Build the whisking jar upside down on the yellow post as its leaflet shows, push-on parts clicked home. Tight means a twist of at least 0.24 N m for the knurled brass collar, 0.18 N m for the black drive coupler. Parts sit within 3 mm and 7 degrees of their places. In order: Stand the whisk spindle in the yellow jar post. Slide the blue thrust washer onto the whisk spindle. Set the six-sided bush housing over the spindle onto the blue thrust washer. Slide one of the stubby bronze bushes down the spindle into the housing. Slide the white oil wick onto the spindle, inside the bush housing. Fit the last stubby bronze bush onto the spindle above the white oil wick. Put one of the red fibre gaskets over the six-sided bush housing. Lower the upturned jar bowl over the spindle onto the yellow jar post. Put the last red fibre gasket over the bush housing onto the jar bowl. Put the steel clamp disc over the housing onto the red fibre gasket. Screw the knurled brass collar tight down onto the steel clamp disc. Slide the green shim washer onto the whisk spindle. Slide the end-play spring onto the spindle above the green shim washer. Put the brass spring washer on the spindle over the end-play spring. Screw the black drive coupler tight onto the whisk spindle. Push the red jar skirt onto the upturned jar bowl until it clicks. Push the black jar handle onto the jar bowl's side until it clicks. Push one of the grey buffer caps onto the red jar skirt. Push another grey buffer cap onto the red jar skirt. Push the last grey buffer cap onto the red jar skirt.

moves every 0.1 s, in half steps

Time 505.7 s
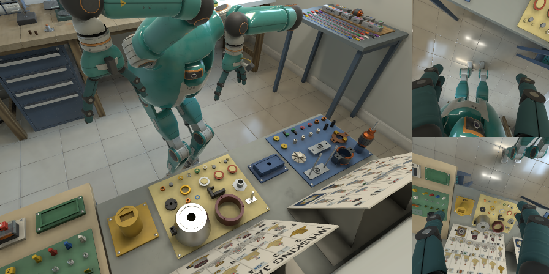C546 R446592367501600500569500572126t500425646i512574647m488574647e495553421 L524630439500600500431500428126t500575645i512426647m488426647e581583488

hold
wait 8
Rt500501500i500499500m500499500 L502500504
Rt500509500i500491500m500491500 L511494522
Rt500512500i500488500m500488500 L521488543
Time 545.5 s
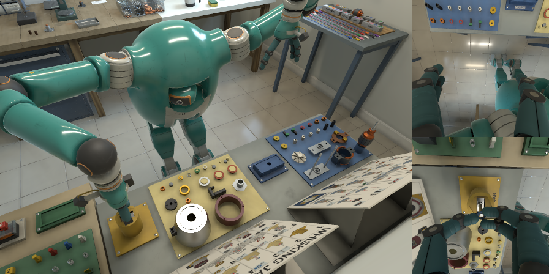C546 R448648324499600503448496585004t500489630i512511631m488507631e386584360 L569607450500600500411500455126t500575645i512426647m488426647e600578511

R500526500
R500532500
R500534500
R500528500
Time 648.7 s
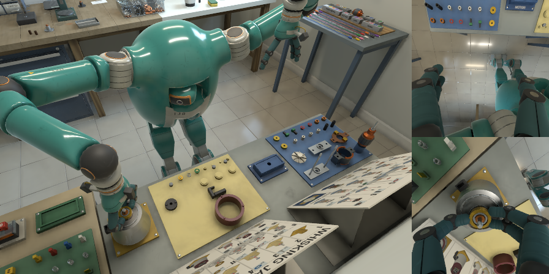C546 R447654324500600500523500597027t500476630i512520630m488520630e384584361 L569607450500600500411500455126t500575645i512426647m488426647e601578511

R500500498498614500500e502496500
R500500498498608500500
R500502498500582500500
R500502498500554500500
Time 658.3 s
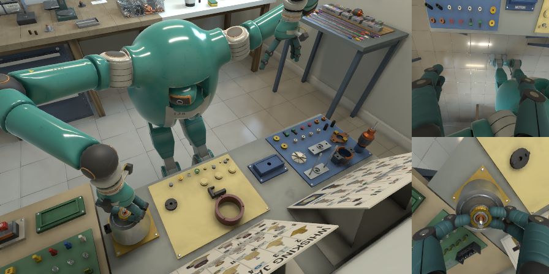C546 R447654324500600500598500479028t500476629i512522630m488522630e384583361 L569607450500600500411500455126t500575645i512426647m488426647e601578511

Rt500497500i500503500m500504500
Rt500497500i500503500
hold
hold
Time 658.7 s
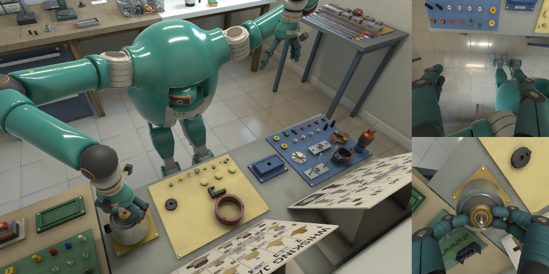C546 R447654324500600500598500480036t500473629i512526630m488526630e384583361 L569607450500600500411500455126t500575645i512426647m488426647e601578511

Ri500501500m500501500
hold
R500500502500492500500i500501500
R500500500500454500500
R500500500502412500500
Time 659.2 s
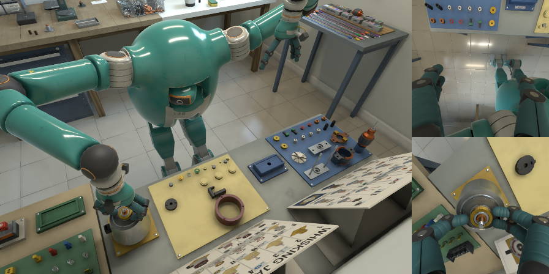C546 R447654324500600500600500494037t500472629i512526630m488526630e384583361 L569607450500600500411500455126t500575645i512426647m488426647e601578511

R500500498502392500500
R502500498500388498500e502498500
R502500500500386498500
R500498500500388500500
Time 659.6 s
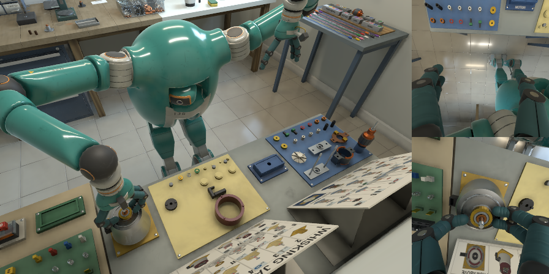C546 R447654324501600500573500568037t500472629i512526630m488526630e384583361 L569607450500600500411500455126t500575645i512426647m488426647e601578511

R500498500500388500500
R500500500502388500500
R500500500502386500500e502502498
R502500500500386500500
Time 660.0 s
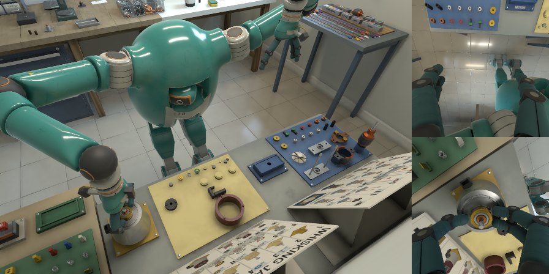C546 R447654324500600501499499600037t500472629i512526630m488526630e384584361 L569607450500600500411500455126t500575645i512426647m488426647e601578511

R502500500500388500500
R502500500500386500500e500500500
R502498500500388500500
R500498502500388500500
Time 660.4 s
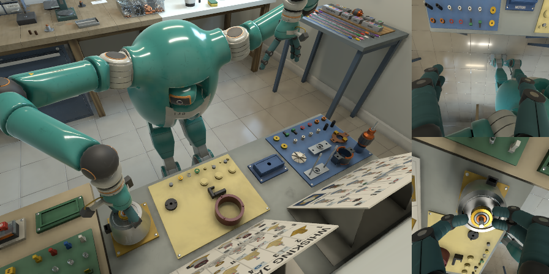C546 R447654324500600500419500559037t500472629i512526630m488526630e384584361 L569607450500600500411500455126t500575645i512426647m488426647e601578511

R500500502502388500500
R500500500502386500500e500500500
R500500500500388498500
R500500502500388498500
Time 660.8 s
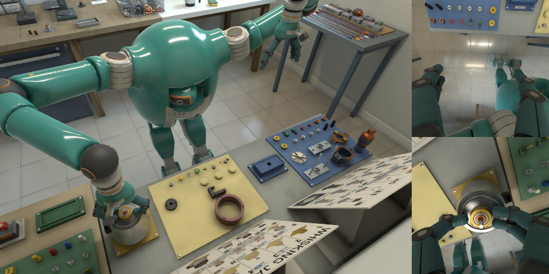C546 R447654324500600500401500490037t500472629i512526630m488526630e384585361 L569607450500600500411500455126t500575645i512426647m488426647e601578511

R498500502500386500500
R500500500500386500500e502496500
R500500500500386500500
R500500500500386500500
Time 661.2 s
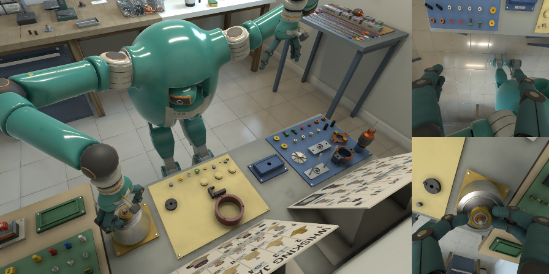C546 R447654324500600500449500414037t500472629i512526630m488526630e384585361 L569607450500600500411500455126t500575645i512426647m488426647e601578511

R498502502502388500500
R498500500502388500500
R500500500500388500500
R500500500500386500500e502496500
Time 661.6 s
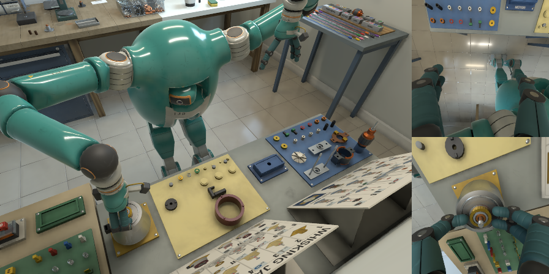C546 R447654324500600500530500405037t500472629i512526630m488526630e383587361 L569607450500600500411500455126t500575645i512426647m488426647e601578511

R498500500500388500500
R500498498500394500500t500505500i500496500m500496500
R500502500502432500500m500495500
Ri500495500
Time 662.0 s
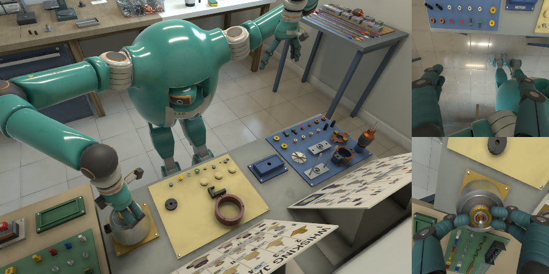C546 R447654324500600500579500439030t500476629i512523630m488523630e383587361 L569607450500600500411500455126t500575645i512426647m488426647e601578511

R500500500500496500500t500498500i500495500m500495500
Ri500499500m500501500
Rt500502499i500499499m500498499
Rt500506498i500496498m500495498
Rt500509497i500494497m500493497
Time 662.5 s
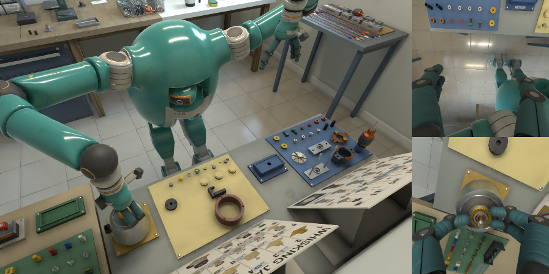C546 R447654324500600500579500439029t500476628i512522630m488522630e383587361 L569607450500600500411500455126t500575645i512426647m488426647e601578511

R500500500500508500500
R500502500500546500500t500508497i500492497m500492497
R500504500500588500500m500491497
R500504500500610500500
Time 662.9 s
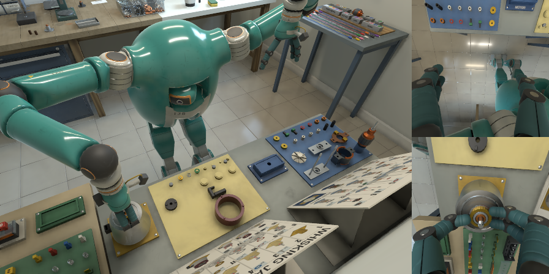C546 R447654324500600500547500412028t500476629i512521630m488521630e383587361 L569607450500600500411500455126t500575645i512426647m488426647e601578511

R500504500500614500500e502496500
R500504500500614500500
R500504500500612500500
R500504500500614500500
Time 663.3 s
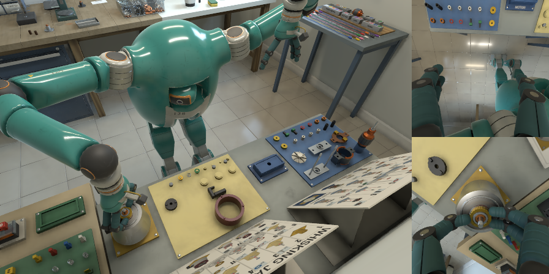C546 R447654324501600500466500406028t500476629i512521630m488521630e383586361 L569607450500600500411500455126t500575645i512426647m488426647e601578511

R500504500500614502500e504492500
R500504500500614502500
R502504500500614500500
R500504498500614500500
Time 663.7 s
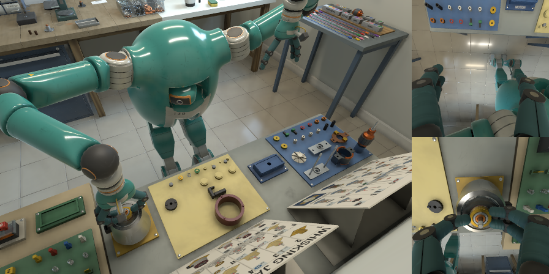C546 R447654324500600500412500453028t500476628i512521630m488521630e384585361 L569607450500600500411500455126t500575645i512426647m488426647e601578511

R500504498500612500500
R500504498500612500500e502496500
R500502498500614500500
R500502498500614500500
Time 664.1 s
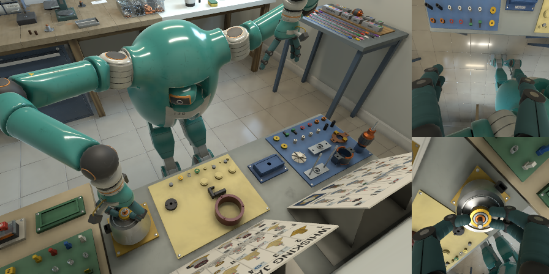C546 R447654324500600501410500543028t500476629i512521630m488521630e384585361 L569607450500600500411500455126t500575645i512426647m488426647e601578511

R500504498498614500500
R500504498498614500500e502496500
R500504498500614500500
R500504496500614500500
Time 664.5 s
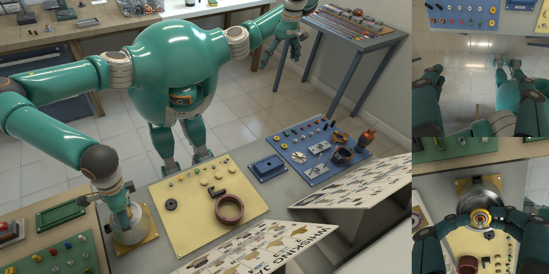C546 R447654324500600500471500596028t500476629i512521630m488521630e384584361 L569607450500600500411500455126t500575645i512426647m488426647e601578511

R500502498500612500500
R498502498498614500500e502492502
R498504498498612500500
R498502498498612500500
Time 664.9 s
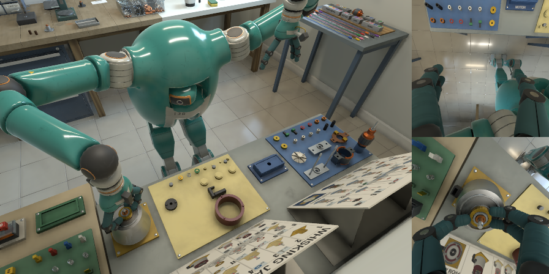C546 R447654324501600500542500591028t500476629i512521630m488521630e384584361 L569607450500600500411500455126t500575645i512426647m488426647e601578511

R498504498500614500500
R498504498500614500500
R498502498500614502500e502494500
R498504498500614502500
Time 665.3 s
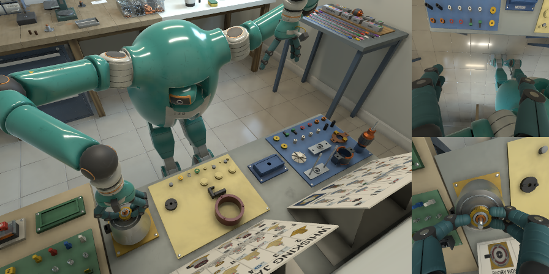C546 R447654324500600500598500520028t500476629i512521630m488521630e384583361 L569607450500600500411500455126t500575645i512426647m488426647e601578511

R498504498500606502500
R498504500500568500500
hold
hold
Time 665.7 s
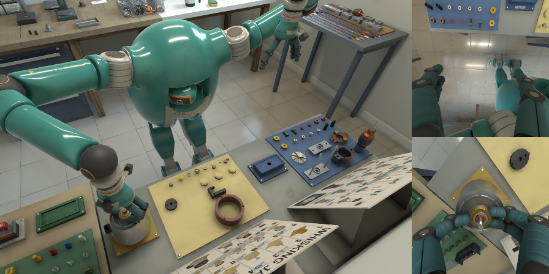C546 R447654324501600500598499479028t500476629i512521630m488521630e384583361 L569607450500600500411500455126t500575645i512426647m488426647e601578511

hold
R500500500500500500500
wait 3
Rt500505498i500496499m500495498
Rt500501500i500499500m500499500
Rt500499500i500501500m500501500
Rt500497500i500503500m500503500
Rt500496500i500504500m500504500
hold
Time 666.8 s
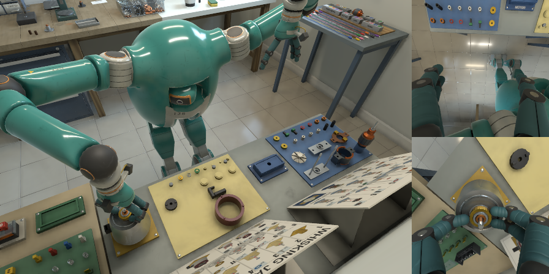C546 R447654324501600500598499480034t500473629i512524631m488524631e384583361 L569607450500600500411500455126t500575645i512426647m488426647e600578511

Ri500503500m500503500
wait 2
Rt500500501
R500500500500482500500
R498502498500440502500
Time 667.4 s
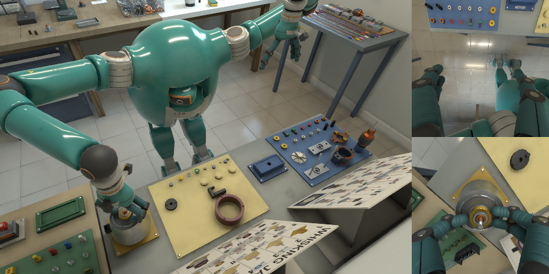C546 R447654324501600500599499484038t500472629i512526631m488527631e384583361 L569607450500600500411500455126t500575645i512426647m488426647e600578511

R498502498500404502500
R500502500500390500500
R500500500500388498500
R500500500502388500500e502496500
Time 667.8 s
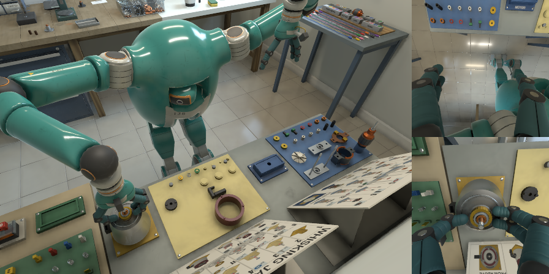C546 R447654324501600500583500556038t500472630i512527631m488527631e384585361 L569607450500600500411500455126t500575645i512426647m488426647e601578511

R500500498500386500500
R502500498500386500500
R500500500500388500500
R502500500502388500500
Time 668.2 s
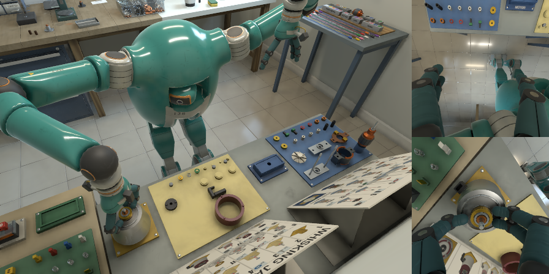C546 R447654323500600500514500599038t500472630i512527631m488527631e384585361 L569607450500600500411500455126t500575645i512426647m488426647e600578511

R502500500502388500500
R502500502500388500500e500500500
R500498502500388500500
R500498500500388500500
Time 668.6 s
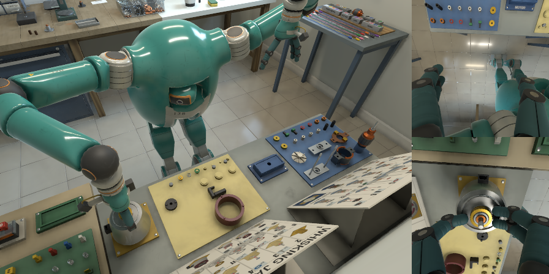C546 R447654324500600500445500583038t500472630i512527631m488527631e384585361 L569607450500600500411500455126t500575645i512426647m488426647e600578511

R500500500500388500500e500500500
R500500500502386500500
R500500502502388500500
R500502502500388500500
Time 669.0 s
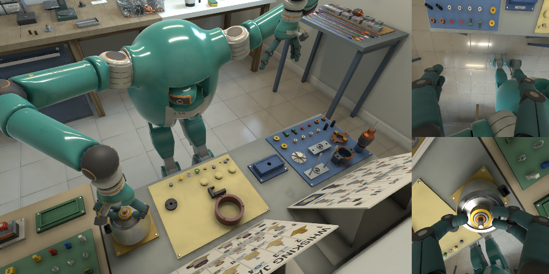C546 R447654324500600500400500505038t500472630i512527631m488527631e384586360 L569607450500600500411500455126t500575645i512426647m488426647e600577512

R500500500500388498500e498498502
R500500500502386498500
R500498500500388500500
R500500502500388500500
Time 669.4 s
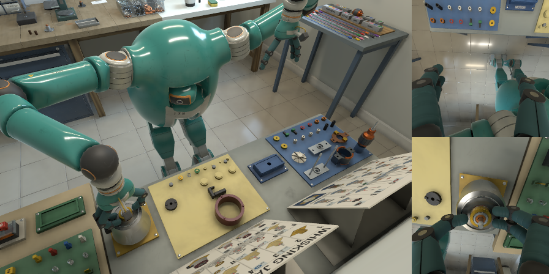C546 R447654324501600500422501438038t500472630i512527631m488527631e384586360 L569607450500600500411500455126t500575645i512426647m488426647e600578512

R498500500500386500500
R498500500500386500500e502498500
R500500500500388500500
R500500500502388500500
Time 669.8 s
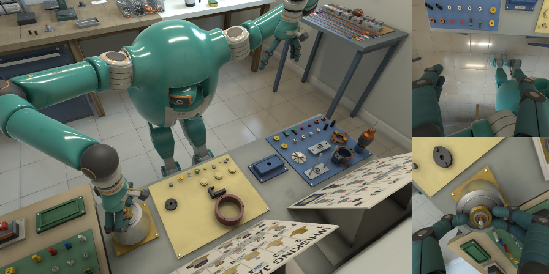C546 R447654324500600500493500400038t500472630i512527631m488527631e383586361 L569607450500600500411500455126t500575645i512426647m488426647e601578511

R498500500502386500500
R498500500500386500500
R500500500500404500500t500505500i500495500m500495500
R500500500500448500500e502496500
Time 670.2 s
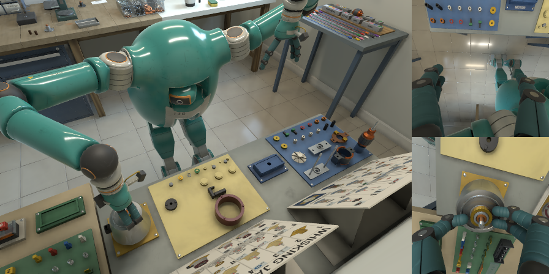C546 R447654324500600500573500432036t500473630i512526631m488526631e383588361 L569607450500600500411500455126t500575645i512426647m488426647e601578511

Rt500505500i500495500m500495500
Rt500501500i500495500m500498500
Rt500499499i500499499
Rt500503497i500497498m500496498
Rt500507496i500494497m500493497
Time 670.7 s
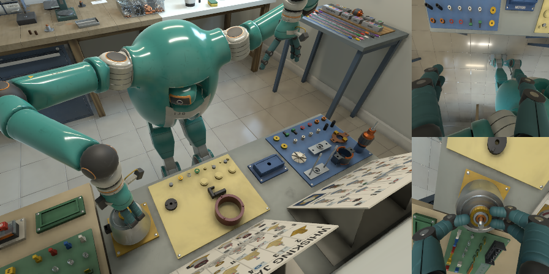C546 R447654324500600500578500437029t500476629i512522630m488522631e383587361 L569607450500600500411500455126t500575645i512426647m488426647e601578511

Rt500508496i500493497m500493497
R500500500500514500500t500508497i500492497m500492497
R500502500500548500500t500508497
R500504500500578500500
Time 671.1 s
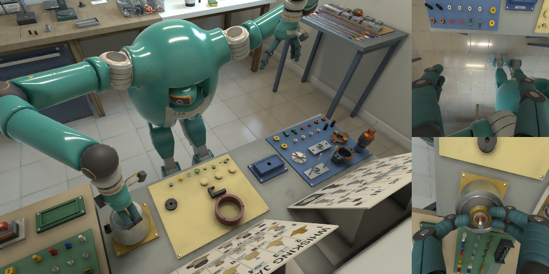C546 R447654324500600500561500421028t500476629i512521630m488522630e383587361 L569607450500600500411500455126t500575645i512426647m488426647e601578511

R500504500500590500500m500492497
R500504500500592500500
R500504500500592500500e502496500
R500502500500594500500
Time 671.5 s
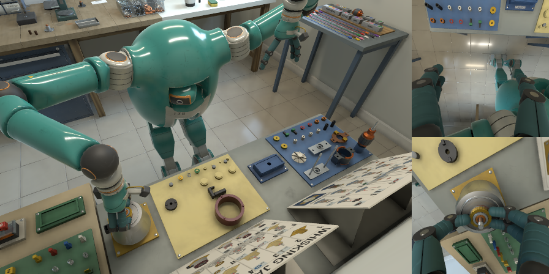C546 R447654324500600500498500400028t500476629i512521630m488522630e383587361 L569607450500600500411500455126t500575645i512426647m488426647e601578511

R500502500500594500500
R500502500502586500500
R500502500500572500500
R500502500500560500500e502496500
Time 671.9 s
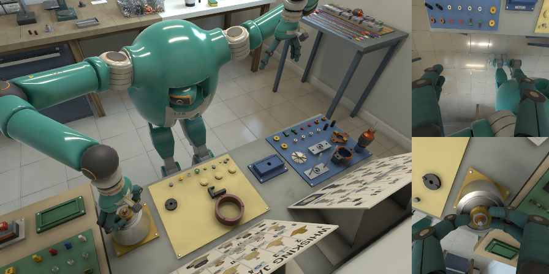C546 R447654324500600500443500418028t500476629i512521630m488522630e383587360 L569607450500600500411500455126t500575645i512426647m488426647e601578511

R500502500500556500500
R500502500500556500500
R500502500500554500500
R500502500500554500500
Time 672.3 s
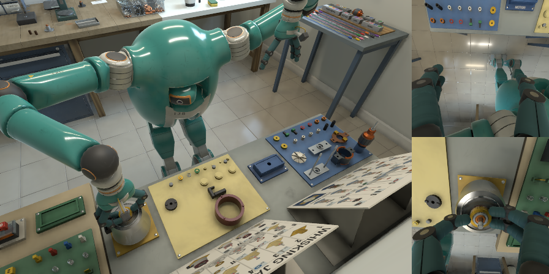C546 R447654324500600500418500443028t500476629i512521630m488522630e383586361 L569607450500600500411500455126t500575645i512426647m488426647e601578511

R500502500500554500500
R500502500500554500500e502496500
R502502500500554500500
R502502500500556500500
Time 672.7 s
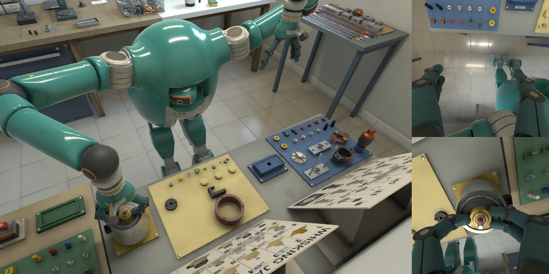C546 R447654324500600500401500484028t500476629i512521630m488522630e384586360 L569607450500600500411500455126t500575645i512426647m488426647e601578511

R500502500500554500500
R500502500500554500500
R500502500500554500500
R500502500500556500500e502496500
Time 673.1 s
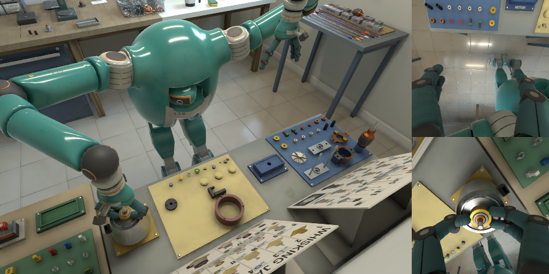C546 R447654324500600500403500524028t500476629i512521630m488522630e384586360 L569607450500600500411500455126t500575645i512426647m488426647e601578511

R502502500500554500500
R502502500500554500500
R500502498500554500500
R500502498500554500500
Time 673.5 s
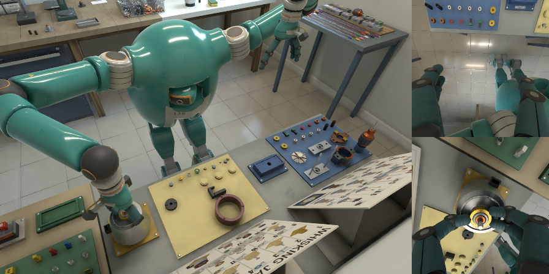C546 R447654324500600500420500560028t500476629i512521630m488522630e384586360 L569607450500600500411500455126t500575645i512426647m488426647e600578511

R500502498500556500500
R500502498500556500500
R500502498498554500500e500492502
R500502498498554500500
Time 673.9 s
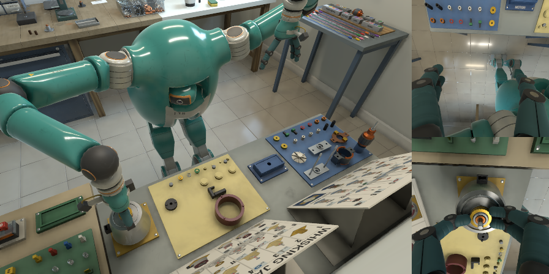C546 R447654324500600500451500587028t500476629i512521630m488522630e384585360 L569607450500600500411500455126t500575645i512426647m488426647e600578511

R500502498500554500500
R500502498500554500500
R500502498500556500500
R500502498498556500500
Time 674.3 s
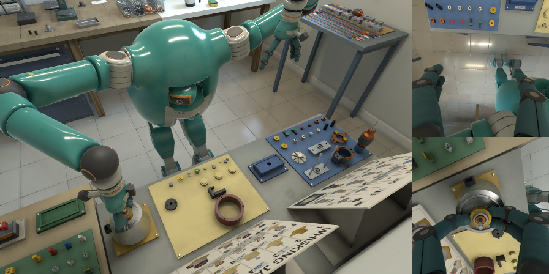C546 R447654324500600501484499599028t500477629i512521630m488522630e384585361 L569607450500600500411500455126t500575645i512426647m488426647e600577512

R500502498498554500500
R500502498500554500500
R500502498500556500500
R500502498500556500500t500507498m500491496
